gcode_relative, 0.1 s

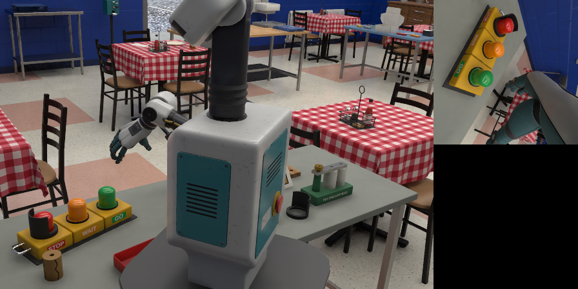R 508 -514 238, 33 -50 -80, 62 76 -22, 96, tips 15 -9 124, 21 102 125, 4 103 126, -12 104 122, -28 102 103. Base. Camera -289 721 854, 35 -86 -37, -92 -39 4

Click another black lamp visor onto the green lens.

G91 G1 X0.0 Y-0.4 Z-0.2
M100 (base) -12.3 -11.0 0.5
